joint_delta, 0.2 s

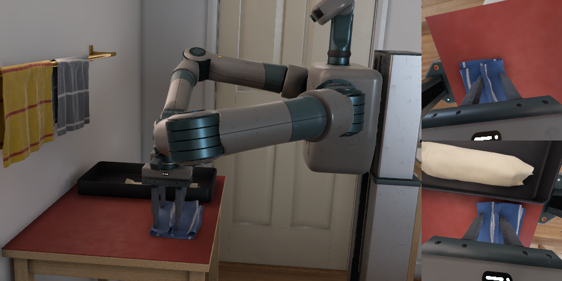R joints 100 5 -116 100 97 -63 2, 520 61 15, 0 0 -100, -100 0 0, 48. L joints 88 46 -101 121 82 -80 -14, 507 213 15, 0 0 -100, 100 0 0, 49. Torso joints 623. Base. Camera 275 1408 539, 10 -97 -23, -99 -11 3

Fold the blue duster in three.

R499500500496499500496499 L500497499497495499501497 B500500500
